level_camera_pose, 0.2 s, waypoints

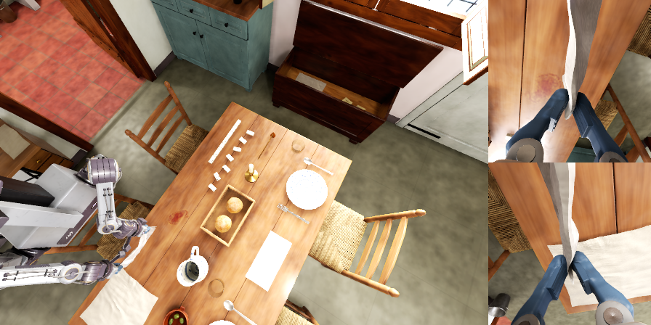R -625 1013 -135, -3 100 -5, 85 0 -53, 2. L -521 1012 35, 3 100 4, -85 0 52, 2. Base. Camera 1927, -4 94 34, 100 5 0
R344753216497600495585500447002 L370753259503600504415500552002 B500500500

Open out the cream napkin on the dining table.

R343757216497600495585500447000 L370757259503600504415500552000
